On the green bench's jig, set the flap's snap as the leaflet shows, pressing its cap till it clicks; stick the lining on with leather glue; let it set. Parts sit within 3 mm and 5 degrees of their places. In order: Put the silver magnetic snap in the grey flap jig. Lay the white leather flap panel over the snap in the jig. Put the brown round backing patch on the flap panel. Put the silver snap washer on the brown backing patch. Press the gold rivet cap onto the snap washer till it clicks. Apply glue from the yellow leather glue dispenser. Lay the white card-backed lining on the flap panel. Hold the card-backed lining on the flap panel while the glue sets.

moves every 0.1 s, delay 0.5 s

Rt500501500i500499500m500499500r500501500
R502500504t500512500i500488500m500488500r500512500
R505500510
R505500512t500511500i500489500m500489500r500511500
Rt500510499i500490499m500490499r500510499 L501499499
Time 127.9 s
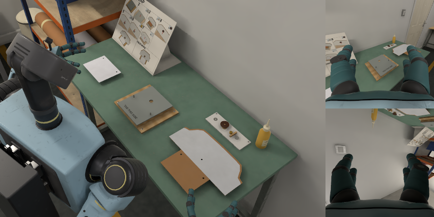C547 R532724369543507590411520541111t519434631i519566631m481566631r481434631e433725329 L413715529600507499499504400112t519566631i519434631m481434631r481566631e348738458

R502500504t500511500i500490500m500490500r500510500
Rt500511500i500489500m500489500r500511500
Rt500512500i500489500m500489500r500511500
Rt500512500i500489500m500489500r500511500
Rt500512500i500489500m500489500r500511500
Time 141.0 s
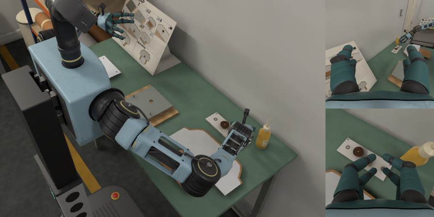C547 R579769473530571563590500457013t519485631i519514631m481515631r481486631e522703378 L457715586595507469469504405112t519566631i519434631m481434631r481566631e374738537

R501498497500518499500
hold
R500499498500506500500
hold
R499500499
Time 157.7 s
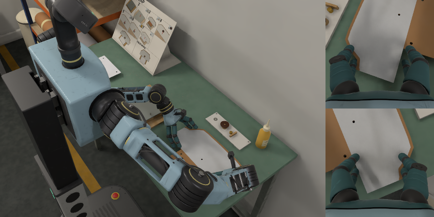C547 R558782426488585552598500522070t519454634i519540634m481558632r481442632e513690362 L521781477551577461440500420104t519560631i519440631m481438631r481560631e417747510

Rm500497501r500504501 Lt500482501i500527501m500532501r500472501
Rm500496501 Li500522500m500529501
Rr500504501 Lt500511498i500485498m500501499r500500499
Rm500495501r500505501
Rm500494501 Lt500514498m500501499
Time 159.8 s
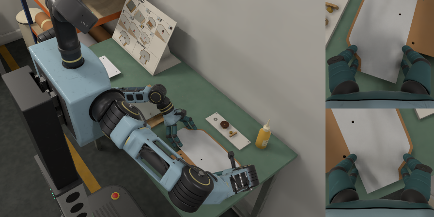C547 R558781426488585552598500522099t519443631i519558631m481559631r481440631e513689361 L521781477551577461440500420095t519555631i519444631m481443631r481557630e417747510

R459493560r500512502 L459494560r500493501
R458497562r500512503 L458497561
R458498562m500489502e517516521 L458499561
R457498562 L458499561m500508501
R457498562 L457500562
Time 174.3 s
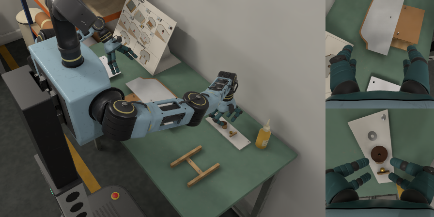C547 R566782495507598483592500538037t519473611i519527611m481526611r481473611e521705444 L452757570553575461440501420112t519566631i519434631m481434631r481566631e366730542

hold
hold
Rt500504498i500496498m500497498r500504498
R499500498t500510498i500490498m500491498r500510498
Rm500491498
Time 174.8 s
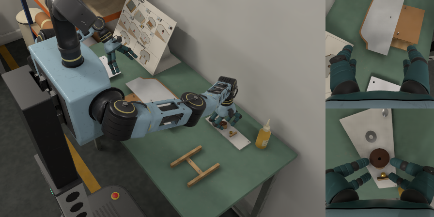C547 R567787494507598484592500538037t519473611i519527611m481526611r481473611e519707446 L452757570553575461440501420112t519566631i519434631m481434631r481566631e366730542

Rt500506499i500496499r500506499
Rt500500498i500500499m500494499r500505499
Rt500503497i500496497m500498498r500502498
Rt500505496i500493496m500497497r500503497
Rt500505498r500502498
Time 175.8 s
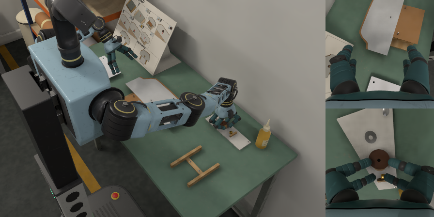C547 R567788494507598484592499538028t519478610i519522609m481516607r481485607e519707446 L452757570553575461440501420112t519566631i519434631m481434631r481566631e366730542

R499492499
R499485499
R497479499
R489471502501502500500e517486483
R478466505501504501500
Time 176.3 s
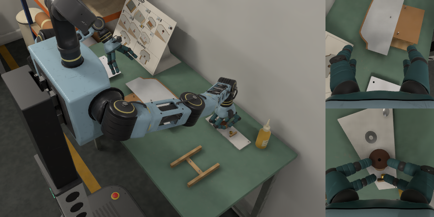C547 R567788494507598484592499538026t519478610i519521608m481515607r481485607e519707446 L452757570553575461440501420112t519566631i519434631m481434631r481566631e366730542

R461473509502508501500
R446483513503510501500
R437492516503512501500
R433496518504513502500
R431497519504513502500
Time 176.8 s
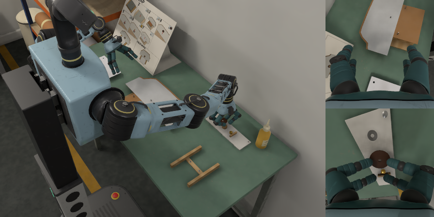C547 R565781495508598484593499537024t519480609i519520609m481515607r481485607e524703439 L452757570553575461440501420112t519566631i519434631m481434631r481566631e366730542

R431498519504513502500
R430498519504513502500e492508510
R431498519504513502500
R431498519504513502500
R431498518504513502500
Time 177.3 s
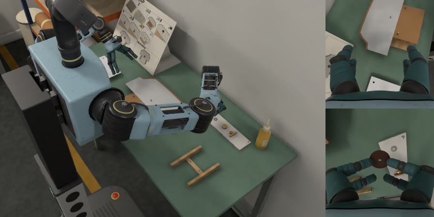C547 R544775502505599488597498524024t519480609i519520609m481515607r481485607e525704435 L452757570553575461440501420112t519566631i519434631m481434631r481566631e366730542

R431498518505513502500
R432498518505513501500
R432498518505513501500e479509523
R435499518504512501500e477507524
R447505514503510501500
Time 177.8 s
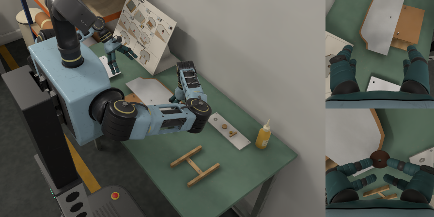C547 R516775511502600492600498506024t519480609i519521609m481515607r481485607e522708440 L452757570553575461440501420112t519566631i519434631m481434631r481566631e366730542

R462511510502507501500t500504499i500494497m500499500r500501500
R479511505502504501500
R490507501
hold
hold
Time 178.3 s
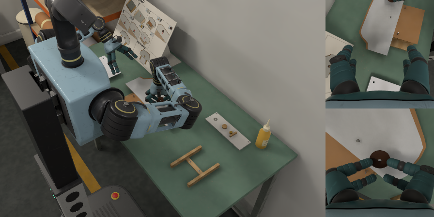C547 R490774519500600498599499488024t519480609i519521609m481515607r481485607e513712449 L452757570553575461440501420112t519566631i519434631m481434631r481566631e366730542

hold
hold
hold
hold
R501499498
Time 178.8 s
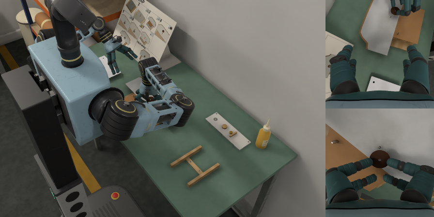C547 R483778522500600500599500483024t519480610i519521609m481514607r481486607e511714451 L452757570553575461440501420112t519566631i519434631m481434631r481566631e366730542

hold
hold
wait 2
R500501500
R500502502
R500503504
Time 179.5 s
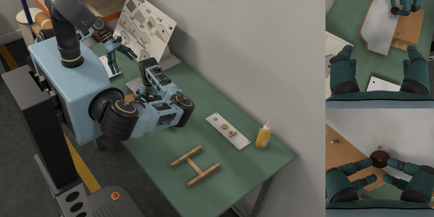C547 R483777522500600500599500484024t519480610i519521609m481514607r481486607e511714450 L452757570553575461440501420112t519566631i519434631m481434631r481566631e366730542

R500503505
R500502506
R501502506
R500503505
R500504505
R500505503
R501506502
R500506500
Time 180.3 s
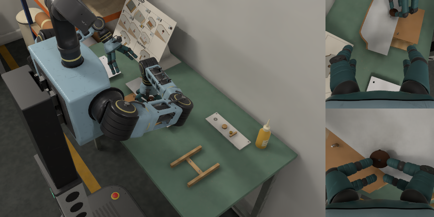C547 R483779524499600500599500483024t519480610i519521609m481514607r481486607e509714452 L452757570553575461440501420112t519566631i519434631m481434631r481566631e366730542

R500506499
R500507499
R499507499
R499507499
hold
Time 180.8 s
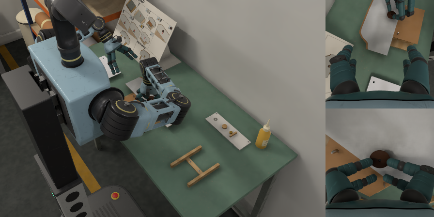C547 R483781526499600500599501484024t519480610i519521609m481514607r481486607e507714454 L452757570553575461440501420112t519566631i519434631m481434631r481566631e366730542

hold
R500499498
hold
hold
hold
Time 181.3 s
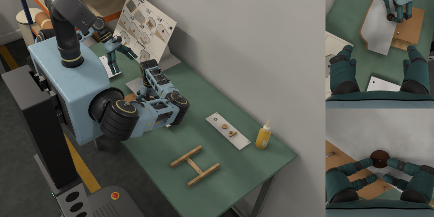C547 R483783526499600500599501484024t519480610i519521609m481514607r481486607e506715454 L452757570553575461440501420112t519566631i519434631m481434631r481566631e366730542

hold
hold
Rt500502499i500497498
Rt500501500i500499500
Rt500498500i500502500m500502500r500498500
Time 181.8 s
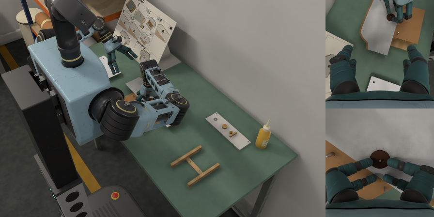C547 R483783526500600500599501484024t519480610i519521609m481514607r481486607e507715454 L452757570553575461440501420112t519566631i519434631m481434631r481566631e366730542

Rt500495500i500504500m500504500r500496500
Rt500493500i500506501m500509501r500491501
Rt500496500i500503500m500509502r500491502
hold
Rm500504502r500495502
R502494498500501500500t500504499i500496499m500496501r500504501
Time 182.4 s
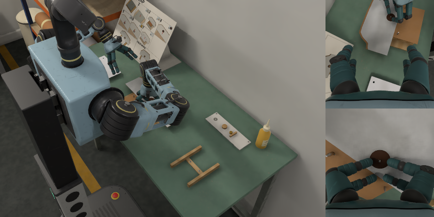C547 R483783526500600500599500484025t519479610i519521609m481515607r481486607e507715454 L452757570553575461440501420112t519566631i519434631m481434631r481566631e366730542

R506483497
R517477494500504500500i500495500
R534481488500507500500t500503500i500497500m500499500r500501500
R551491483500511500500t500502499i500497499m500497499r500503499
R562499480500513500500t500503500i500497500m500499500r500501500
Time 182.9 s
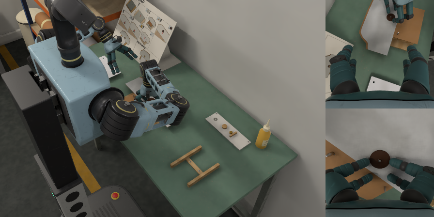C547 R483783526500600500599500484034t519474610i519525610m481524609r481476609e507715454 L452757570553575461440501420112t519566631i519434631m481434631r481566631e366730542

R566503479499514500500t500501499i500498499m500497499r500503499
R567505479499514500500t500502500i500499500m500499500r500500501e520494476
R567506479500514499500i500498499m500498499r500502499
R567506478500514499500i500500501m500501500r500499500
R568506478500514499500
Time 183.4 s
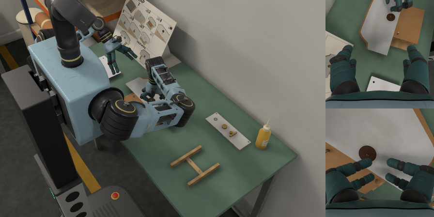C547 R494777522500600500597501475024t519479609i519520609m481519609r481482609e514713447 L452757570553575461440501420112t519566631i519434631m481434631r481566631e366730542

R568506478500514499500
R568506478500514499500
R566506478500514499500
R561505480500513499500
R552504482500511499500
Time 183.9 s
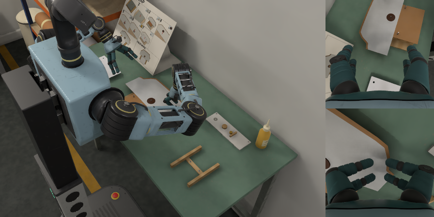C547 R521780514499600500590501457020t519482609i519518609m481517608r481483609e521711437 L452757570553575461440501420112t519566631i519434631m481434631r481566631e366730542

R539503486500508499500
R523501491
hold
hold
hold
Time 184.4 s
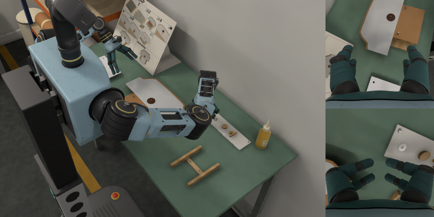C547 R547782505499600500580500441020t519482609i519518609m481518609r481482609e523710435 L452757570553575461440501420112t519566631i519434631m481434631r481566631e366730542

R500500499
hold
hold
hold
R499500499
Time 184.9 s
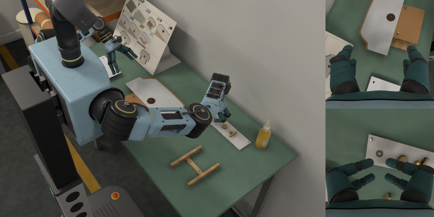C547 R555783502500600499577500436020t519482609i519518609m481518609r481482609e523709435 L452757570553575461440501420112t519566631i519434631m481434631r481566631e366730542

R499503499
R499505499501500500500
R500507499
R500507499
R500507499
R499507498
R499507498
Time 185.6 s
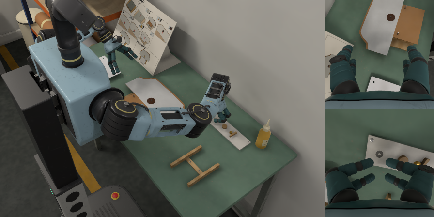C547 R555784503500600500577500436020t519482609i519518609m481518609r481482609e523710436 L452757570553575461440501420112t519566631i519434631m481434631r481566631e366730542

R499507498
R500507499
R500507499
R499507499
R499507498
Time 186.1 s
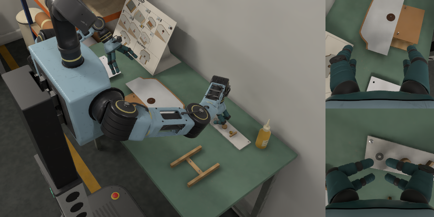C547 R555787503500600500577500436020t519482609i519518609m481518609r481482609e522711436 L452757570553575461440501420112t519566631i519434631m481434631r481566631e366730542

R499507498
R500505498
R499499499
Rt500500501m500500501
hold
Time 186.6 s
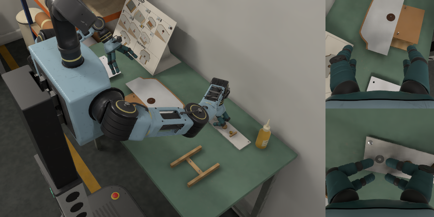C547 R555790503500600500577500436020t519482609i519518609m481518609r481482609e520712438 L452757570553575461440501420112t519566631i519434631m481434631r481566631e366730542

hold
hold
hold
Rt500505500i500495500m500495500r500505500
hold
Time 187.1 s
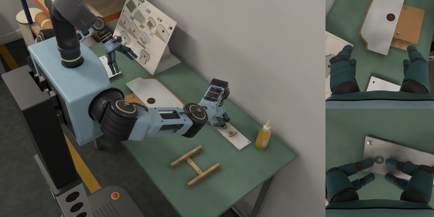C547 R555790503500600500577500436019t519482609i519518609m481518609r481482609e520712438 L452757570553575461440501420112t519566631i519434631m481434631r481566631e366730542

R500500498t500505500i500495500m500495500
Rt500505500i500495500m500495500r500505500
Rt500505500i500495500m500495500r500505500
Rt500505500i500495500m500495500r500505500
Rt500500499i500499500m500495500r500505500
Rt500500499i500500499m500495500r500505500
Rm500496500r500505500
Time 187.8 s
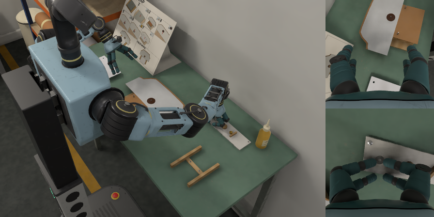C547 R555790503500600500577500436009t519488609i519513609m481513609r481487609e520712438 L452757570553575461440501420112t519566631i519434631m481434631r481566631e366730542

Rt500503499i500497499m500499499r500501499
Rt500504498i500495497m500498497r500502497
hold
Ri500494497
Rt500504498
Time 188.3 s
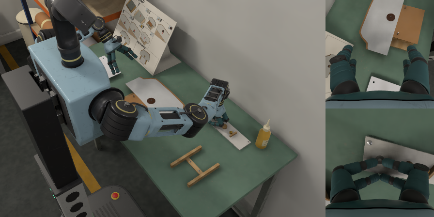C547 R555790503500600500577500436006t519489609i519512609m481507609r481493609e520712438 L452757570553575461440501420112t519566631i519434631m481434631r481566631e366730542

hold
R499501499
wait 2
R500499499
R500492498
R498482499
R492469500
R482461503
R465467508
R448478513
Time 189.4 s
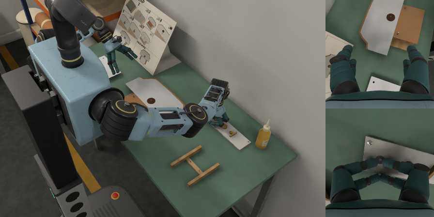C547 R555790503500600500577500436006t519490610i519512610m481506608r481494608e520712438 L452757570553575461440501420112t519566631i519434631m481434631r481566631e366730542

R436488517e496504503
R430493518e493506509
R428495519e490507513
R427496518e487508518
R428496518500501501500e484508521
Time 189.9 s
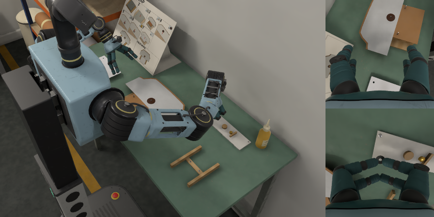C547 R546778505501600501577500436006t519490610i519512610m481506608r481494608e524710433 L452757570553575461440501420112t519566631i519434631m481434631r481566631e366730542

R428496518e482507524
R428495519
R428496518
R429495518
R432497517
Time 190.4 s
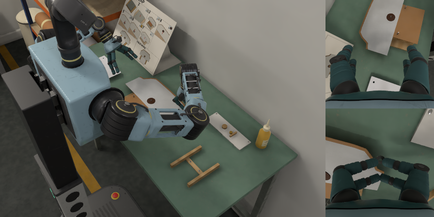C547 R519776514501600500577500436006t519490610i519512610m481506608r481494608e520713437 L452757570553575461440501420112t519566631i519434631m481434631r481566631e366730542

R444503514
R459510510
R476510505
hold
hold
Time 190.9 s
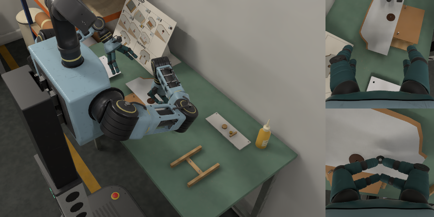C547 R490775523500600500577500436006t519490610i519512610m481506608r481494608e511716449 L452757570553575461440501420112t519566631i519434631m481434631r481566631e366730542

hold
hold
R500500499
R501502500t500503498i500493495
R502503501
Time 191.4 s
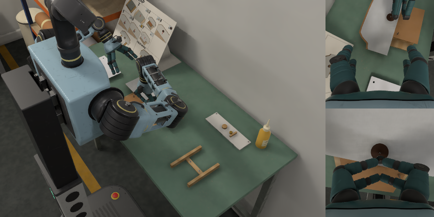C547 R480778526500600500577500436006t519490610i519512610m481506608r481494608e505718453 L452757570553575461440501420112t519566631i519434631m481434631r481566631e366730542

R502505502
R502506502
R501506501
R501506501
R501507500
R500507499
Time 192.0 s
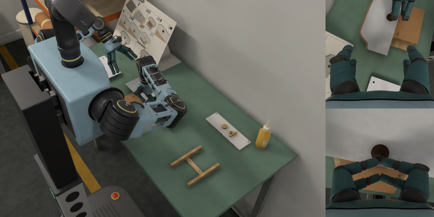C547 R480779526500600500577500436006t519490610i519512610m481506608r481494608e504718453 L452757570553575461440501420112t519566631i519434631m481434631r481566631e366730542

R500507499
R500507499
hold
hold
R500499498
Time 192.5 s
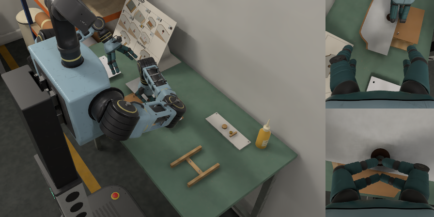C547 R481782527500600500577500436006t519490610i519512610m481506608r481494608e503719454 L452757570553575461440501420112t519566631i519434631m481434631r481566631e366730542

hold
hold
hold
hold
hold
Rt500502499i500496497m500499499r500501499
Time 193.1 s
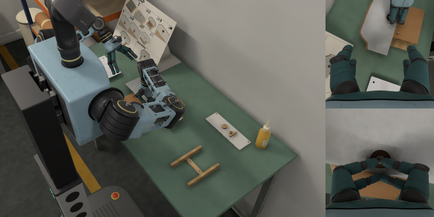C547 R481783527500600500577500436006t519489610i519512610m481506608r481494608e503719454 L452757570553575461440501420112t519566631i519434631m481434631r481566631e366730542

Rt500501500i500499500m500499500r500501500
Rt500498500i500502500m500502500r500498500
Rt500496500i500504500m500504500r500496500
Rt500494500i500506500m500507500r500493500
Rt500496500i500503500m500507501r500493501
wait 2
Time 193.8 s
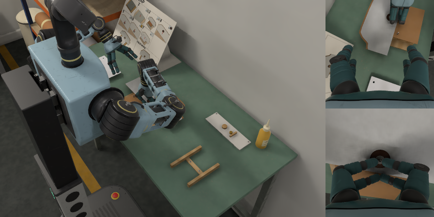C547 R481783527500600500577500436006t519489610i519512610m481507608r481493608e503719454 L452757570553575461440501420112t519566631i519434631m481434631r481566631e366730542

R500496498500499500500t500499499i500501499m500503500r500497500
R504485497500498500500r500497500
R512477493500495500500m500502500
R528479486500489500500
R544487479500483500500
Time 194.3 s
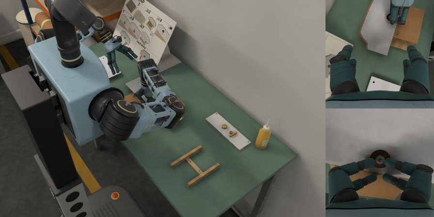C547 R481783527500600500577500436016t519484610i519516610m481514609r481486609e503719454 L452757570553575461440501420112t519566631i519434631m481434631r481566631e366730542

R555495474500478500500
R560500472500476500500
R561502471499476500500e529489469
R561504471499476500500e526488470
R561504471499476500500e523488471
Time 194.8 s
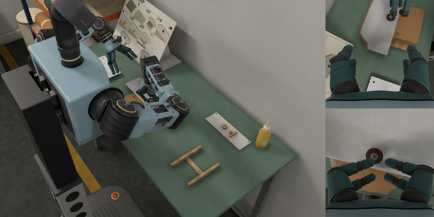C547 R488777524500600501583500444018t519483609i519517609m481517609r481483609e509717449 L452757570553575461440501420112t519566631i519434631m481434631r481566631e366730542

R561504471500476500500e520490472
R561504471500476500500e518490473
R561503471500476499500e516488475
R561503471500476499500
R561503471500475499500
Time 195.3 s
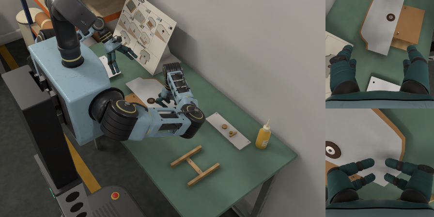C547 R512778512500600500597500474018t519483609i519517609m481517609r481483609e520714436 L452757570553575461440501420112t519566631i519434631m481434631r481566631e366730542

R562504471500475499500
R562504471500475500500
R561504471500476500500
R560504471500476500500
R560503471500476499500
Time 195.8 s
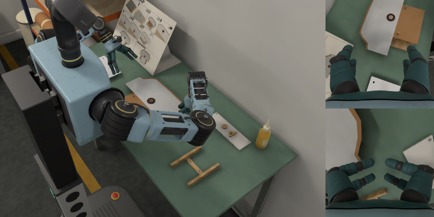C547 R536780501500600500600500508018t519483609i519517609m481517609r481483609e526709426 L452757570553575461440501420112t519566631i519434631m481434631r481566631e366730542

R557503473501477499500
R549502477501480499500
R538502481500484499500
R523501488
R511500494
